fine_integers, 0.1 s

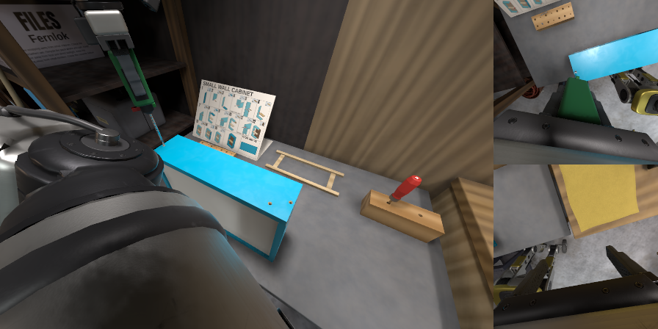R 358 -331 337, 0 -1 -100, 26 -97 1, 110. L 153 508 417, 1 1 -100, -16 -99 -1, 42. Base. Head 50 44. Camera 92 61 542, 46 55 -69, 77 -64 0
35796,-33112,33691,31095,4073,11,10967,15322,50813,41659,-31224,2526,-192,4180,0,0,0,8711,7691

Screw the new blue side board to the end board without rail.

35846,-32952,33772,31077,4074,1,10967,15343,50938,40684,-31302,2641,-89,3147,-1,-1,-1,8708,7691
